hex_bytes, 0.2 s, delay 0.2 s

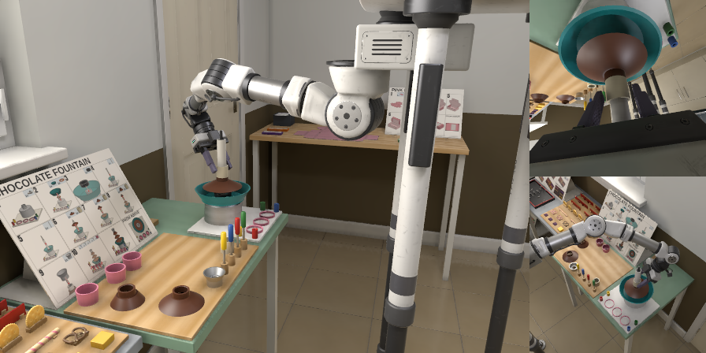R -140 376 1338, 42 78 -47, 75 0 67, 49. Base. Camera 562, 0 29 96, 100 0 0

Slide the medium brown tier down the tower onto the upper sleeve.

7C27FA6A37F48017F68DE800800800
